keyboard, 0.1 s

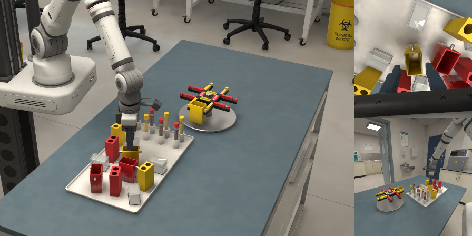R -125 984 1435, 0 100 1, 1 1 -100, 46. Base. Camera 1093, 2 53 85, 100 -3 0

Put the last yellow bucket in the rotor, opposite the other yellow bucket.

> a1 f1
